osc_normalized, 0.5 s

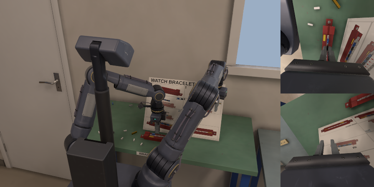R 441 -379 181, 0 0 -100, 26 97 0, 23. L 348 -110 60, 1 0 -100, 100 0 1, 5. Base. Camera -766 -379 887, 84 27 -47, 29 -96 -3

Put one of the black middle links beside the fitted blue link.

[0.000, 0.000, 0.000, 0.000, 0.000, 0.000, 0.59, 0.003, -0.017, -0.033, 0.000, 0.000, 0.000, 0.99, 0.000, 0.000, 0.000]
